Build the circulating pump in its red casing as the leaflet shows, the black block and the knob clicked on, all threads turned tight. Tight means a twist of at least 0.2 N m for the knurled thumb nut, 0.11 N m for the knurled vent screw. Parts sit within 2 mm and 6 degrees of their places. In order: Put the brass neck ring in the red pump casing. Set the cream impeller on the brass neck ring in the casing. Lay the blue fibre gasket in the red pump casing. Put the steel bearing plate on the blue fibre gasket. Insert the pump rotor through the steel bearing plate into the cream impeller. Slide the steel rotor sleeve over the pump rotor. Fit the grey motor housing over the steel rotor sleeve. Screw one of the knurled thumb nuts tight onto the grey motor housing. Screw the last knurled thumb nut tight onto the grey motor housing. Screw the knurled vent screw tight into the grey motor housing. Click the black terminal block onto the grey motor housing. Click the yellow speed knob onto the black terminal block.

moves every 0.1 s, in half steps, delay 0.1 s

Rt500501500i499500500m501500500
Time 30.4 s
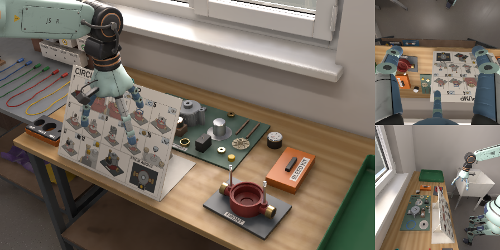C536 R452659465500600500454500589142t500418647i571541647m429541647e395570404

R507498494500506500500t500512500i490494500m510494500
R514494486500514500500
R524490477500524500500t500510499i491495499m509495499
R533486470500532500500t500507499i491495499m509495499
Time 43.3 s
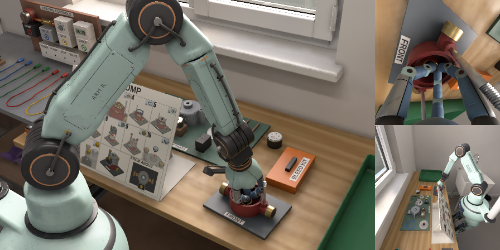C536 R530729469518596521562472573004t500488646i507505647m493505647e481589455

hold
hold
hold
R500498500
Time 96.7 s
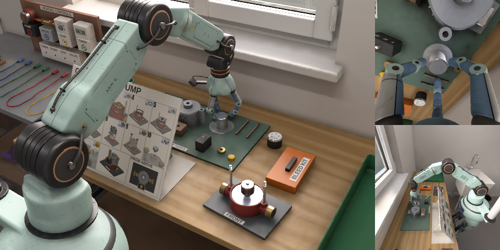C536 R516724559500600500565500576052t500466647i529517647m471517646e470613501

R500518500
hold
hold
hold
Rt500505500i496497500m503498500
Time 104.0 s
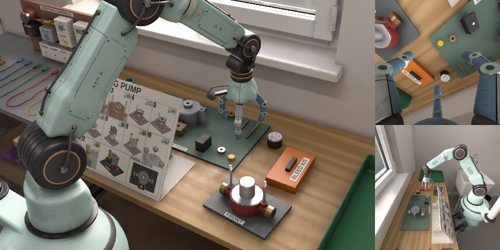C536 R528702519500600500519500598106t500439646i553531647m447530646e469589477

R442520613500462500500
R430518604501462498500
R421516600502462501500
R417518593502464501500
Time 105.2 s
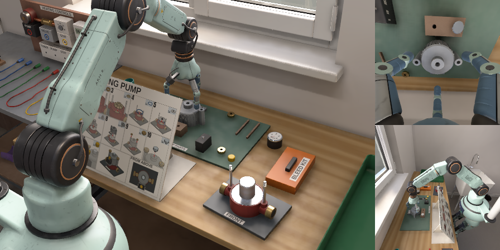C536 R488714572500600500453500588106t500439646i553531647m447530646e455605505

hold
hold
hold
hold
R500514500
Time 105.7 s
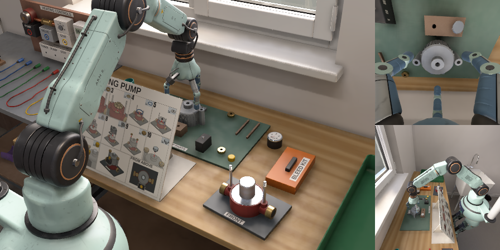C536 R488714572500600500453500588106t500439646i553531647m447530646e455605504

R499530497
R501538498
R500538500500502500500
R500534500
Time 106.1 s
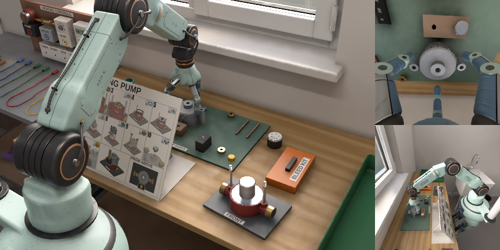C536 R488721571500600500453500588106t500439646i553531647m447530646e456607506

R500526500
R500516500
hold
hold
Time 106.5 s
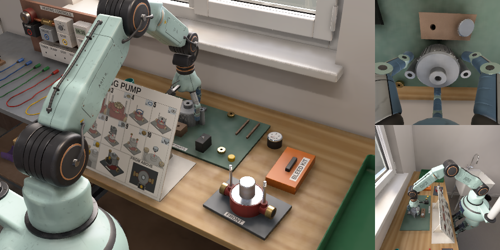C536 R488726571500600500454500589106t500439646i553531647m447530646e457611508

hold
Rt500508500i496497500m505497500
hold
Ri496497500m505497500
Rt500501500i496498500m505497500
Ri496498500m505497500
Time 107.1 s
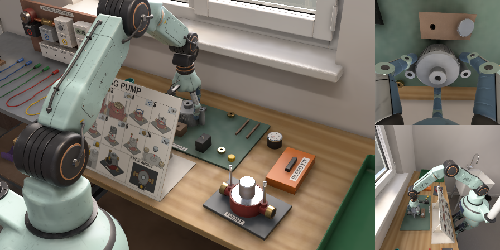C536 R488726571500600500454500589095t500447646i550528647m452528646e457610508

Ri496498500m505497500
Rt500502500i496498500m505497500
Rt500504500i496498500m501500500
Rt500504500i496498500
Rt500505500i499500500
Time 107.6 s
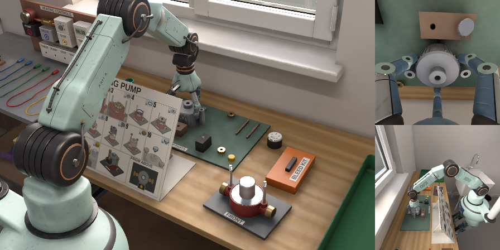C536 R488726571500600500454500589087t500448646i545526647m456525646e457610508

Ri494497500m506496500
Rt500515498i480488496m521488496
Rt500526495i467480490m534481490
Rt500529493i464478487m537479487
R501482498
R501452496500502500500
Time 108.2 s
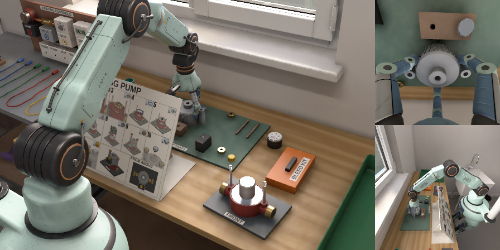C536 R488725571500600500454500589081t500452646i542525646m458524646e457611508

R506420485500514500500i464480488
R512396462500532500500
R522402438500554500500
R532430418500574500500
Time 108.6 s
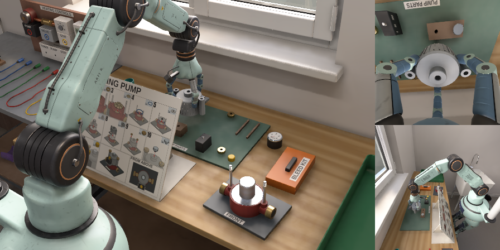C536 R490708566500600500470500595081t500452646i543524646m459524646e455601501

R537458405500584500500
R536472400500588500500
R536478400499588502500
R538478401497590501500
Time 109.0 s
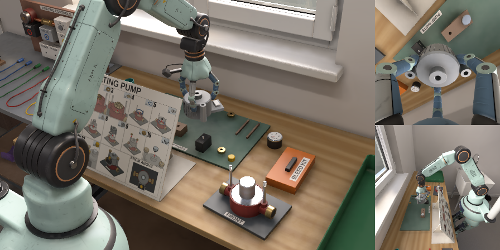C536 R498700545500600501533499594081t500452646i543524646m459524646e456588488

R539478399498590499500
R535478402498588499500
R536476400498590499500
R535478402498588499500
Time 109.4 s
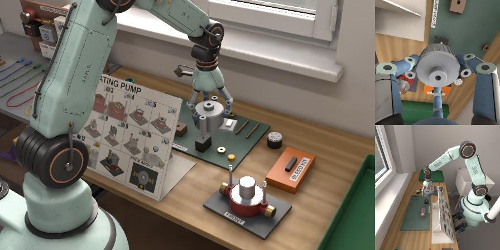C536 R507696523500600500585500552081t500452646i543524646m459524646e456581476

R536478400500588500500i463481487
R537478403500586500500
R537476403498588499500
R538476401497590501500
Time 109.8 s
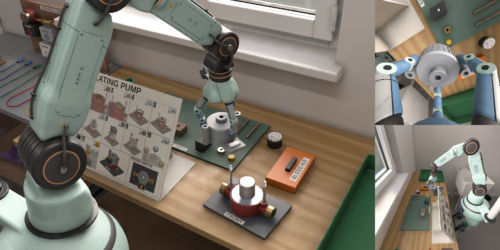C536 R515692502500600501599500487081t500452646i543524646m459524646e456576466

R536478400497590501500
R535478402498590499500
R534484406498586499500
R533492414498576499500
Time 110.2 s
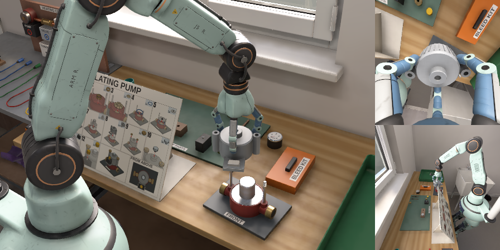C536 R523689480500600501569501427081t500452646i542525646m459524646e456574458

R526506433498560499500
R516520457498540499500
R508522479498520499500
R503508493498506499500
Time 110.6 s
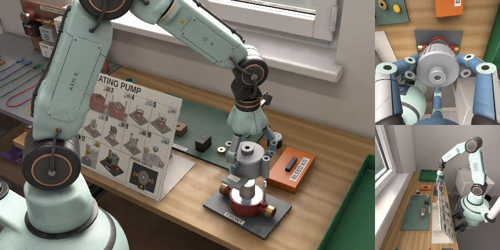C536 R528692467500600500535500406081t500452646i542525646m459524646e460575454

hold
R497494501500500500500
hold
hold
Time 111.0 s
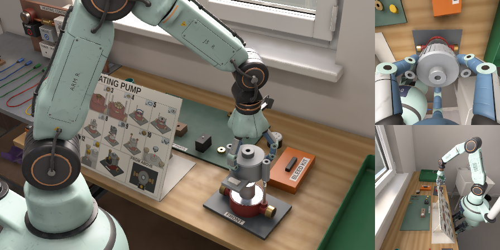C536 R529693466500600500533500406081t500452646i542525646m459524646e461575454

R500496500
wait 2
R500494500
hold
R498500499
R498508499500504500500
R498514499
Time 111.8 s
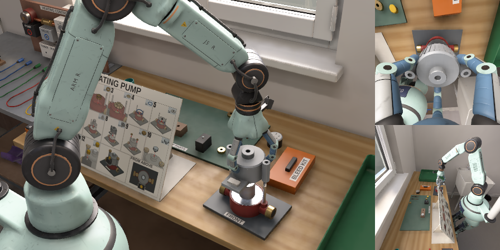C536 R529694466500600500533500406081t500452646i542525646m459524646e461575454

R500516500500502500500
R500510500
hold
R498496499
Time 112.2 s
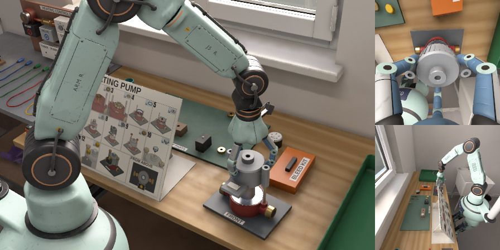C536 R529697466500600500531500405081t500452646i542525646m459524646e463576454

hold
hold
R501508498
R501520498
R500532500
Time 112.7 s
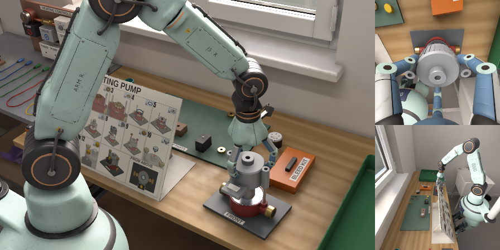C536 R529700466500600500531500405081t500452646i542524646m458524646e464577454

R500538500
R498542499
R500538500
R500532500
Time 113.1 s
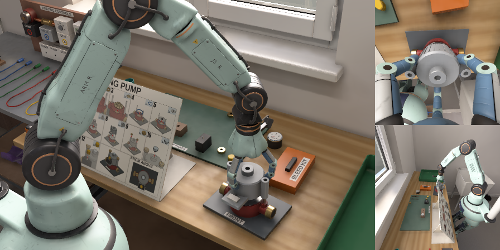C536 R528709466500600500531500405081t500452646i542524646m459524646e469581456

R500522500
R500508500
R499500497
hold
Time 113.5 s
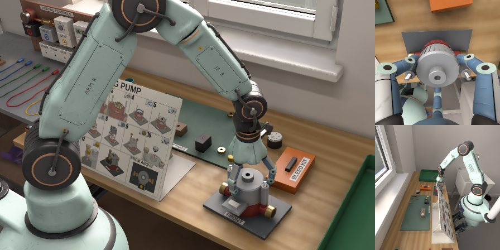C536 R529714466500600500531500405081t500452646i542524646m459524646e473583457

R498498499
hold
R498498499500500500500
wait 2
R501502498t500522496i471486493m527484493
R501500498t500507499i490495499m509494499
R500498500t500499500i501500500m499501500
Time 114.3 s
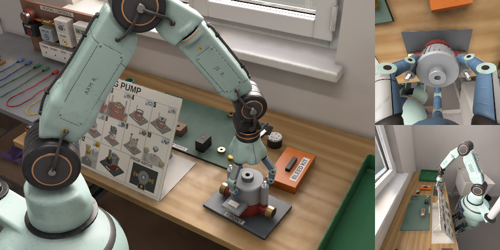C536 R528714466500600500531500405081t500451646i543524646m459524646e473583457

R500492500t500497500i503502500m497502500
R498472499t500496500i504502500m496503500
R498452499t500491500i507505500m492505500
R500440500t500493500i505503500m494503500
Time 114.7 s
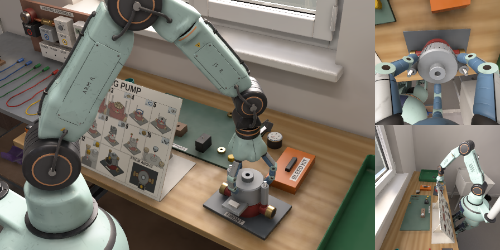C536 R528709466500600500531500405090t500447646i546526647m455527646e471582456

R500438500t500496500
R500450500
R500468500
R500484500
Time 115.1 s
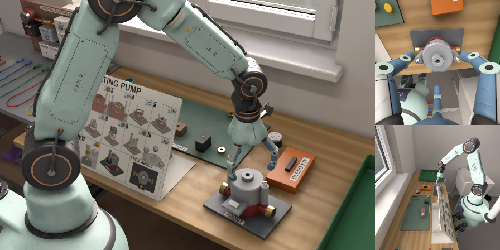C536 R528698466501600500531500405100t500442646i550529647m450529646e464577454

hold
hold
hold
R502494516500486500500t500514500i489494500m511494500
R506492534500468500500
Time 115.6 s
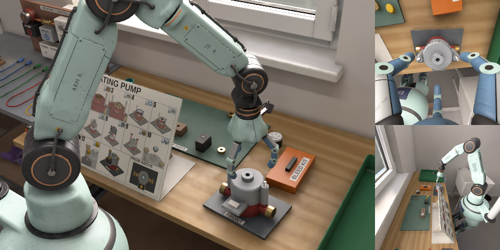C536 R528696466500600500531500405100t500442646i550529647m450529646e463576454

R508504557500448500500i490494500m510494500
R510520575500432500500t500511500i490494500m510494500
R510528585500424500500t500511500i490494500m510494500
R508532591500418500500t500511500i490494500m510494500
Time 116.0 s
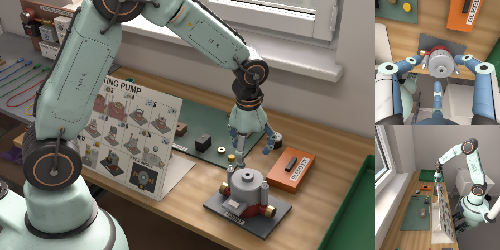C536 R530697478500600500563500423072t500457647i539522647m462522647e465579459

R499532592502414501500t500512500i489494500m510494500
R488532587502412501500t500505500i495498500m504497500
R477532583503414499500t500508498i490495497m509494497
R465532581503414499500t500503500i496498500m504498500
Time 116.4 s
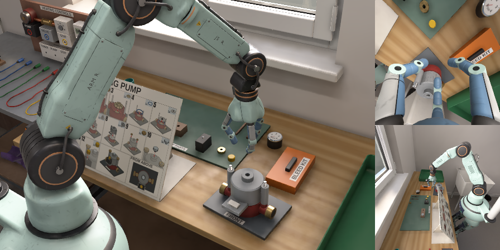C536 R530705498500600499597500477045t500471647i527516647m473516647e469585468

R455534579500414500500i497498500m504498500
R447540576500414500500t500506499i493495498m507496498
R449550571502422501500t500517493i479488490m521488490
R456560558502434501500t500504498i495497498m505497498
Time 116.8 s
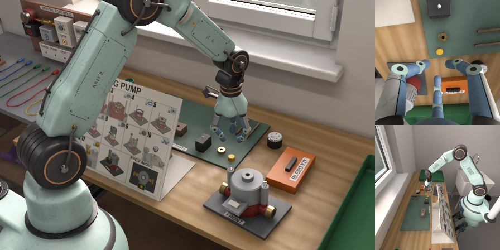C536 R520713515500600499591500541034t500475646i522513646m478513646e468589478

R471560536502458501500t500494502i507504503m494504503
R488548515502482501500m488507506
R497526503
R500510500
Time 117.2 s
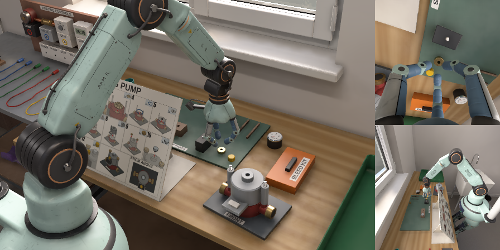C536 R513724524500600500573500569025t500478645i517510644m483510644e470596485

R500500500501500498500
hold
hold
hold
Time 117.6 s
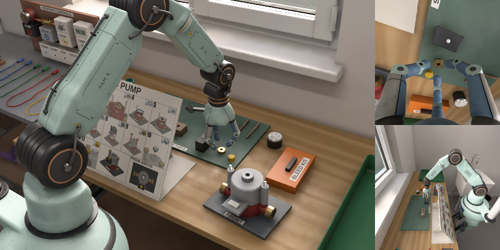C536 R513726524500600500572500570035t500474646i522513646m478513646e470596486

hold
R504514501
R507530503
R506536502
R502530501
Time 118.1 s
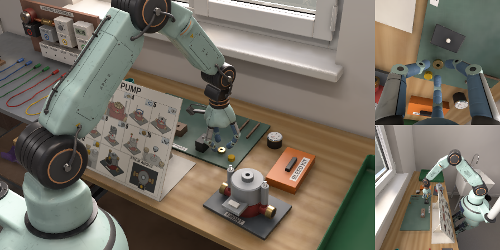C536 R514729524500600500572500570035t500474646i522513646m478513646e471599487

R498518499
hold
R500500500
hold
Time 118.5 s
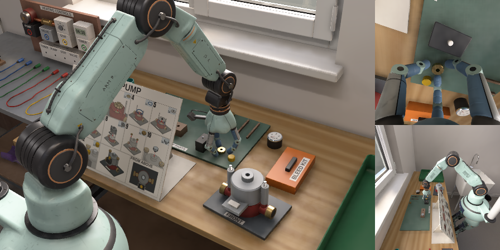C536 R514733524500600500572500570035t500474646i522513646m478513646e473601488

hold
Rt500504500i496498500m504498500
hold
Rt500504500i496498500m504498500
Rt500504500i496498500m504497500
Rt500504500i496498500m504497500
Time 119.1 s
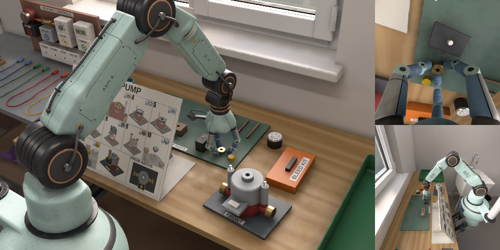C536 R514733524500600500572500570028t500478646i519511646m481511647e473601488

Rt500504500i496498500m504497500
Rt500501500i499499500m501499500
Rt500505498i493496497m508496496
Rt500510495i487492493m514492492
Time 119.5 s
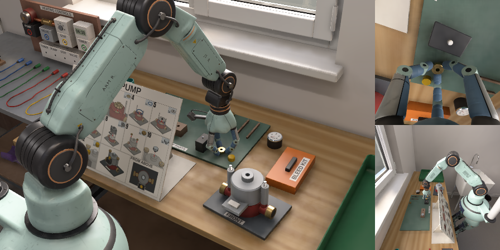C536 R514733524500600500572500570023t500481647i517510647m483509647e473601488

Rt500514493i482490489m518490489
R501496498500498500500i483491490
R505470493500490500500t500512494
R510442485500478500500
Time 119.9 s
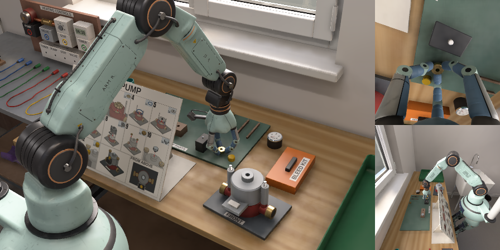C536 R514732524500600500571500571020t500482646i516509646m485509646e473601488

R519432467500452500500
R528436451500428500500
R535448443500418500500
R536458441498416499500
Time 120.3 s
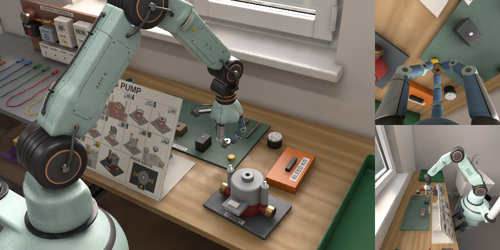C536 R519718516500600501536499593020t500482646i516509646m485509646e470592480

R529464441498414499500
R521464440498412499500
R512464440498412499500
R506466440498414499500
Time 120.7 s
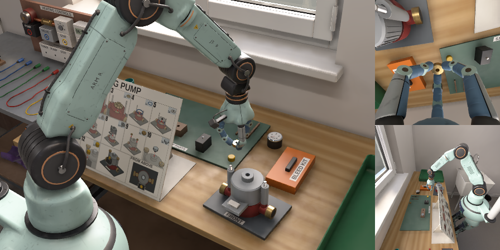C536 R525710502500600501472500596020t500482646i516509646m485509646e470587472

R498466439500414500500
R488466437500414500500
R481466437498412499500
R477466438498414499500
